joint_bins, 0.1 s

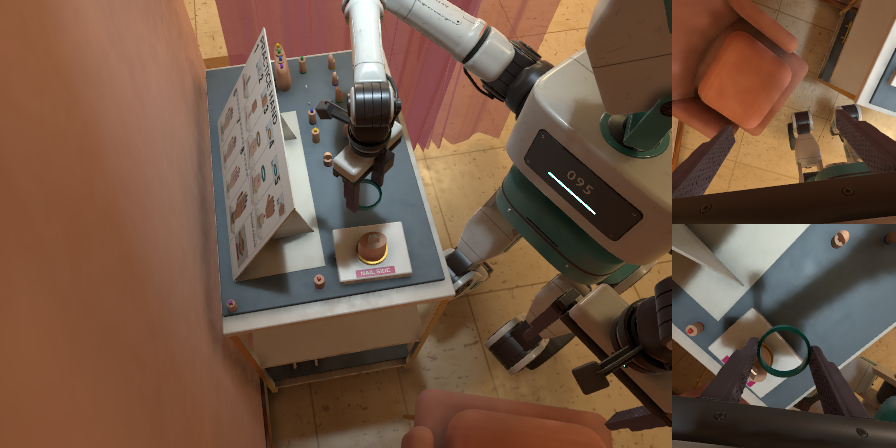R joints -48 123 64 117 -65 91 133, 376 -258 908, -1 -1 -100, -98 -21 1, 64. L joints 152 34 -122 91 139 -99 47, 395 194 1076, 0 0 -100, 0 -100 0, 128. Torso joints 217. Base. Camera 709 115 1742, -26 -37 -89, -80 59 -1

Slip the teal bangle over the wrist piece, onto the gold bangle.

123 141 128 123 128 120 127 104 128 128 128 128 128 128 128 255 128 128 128 128
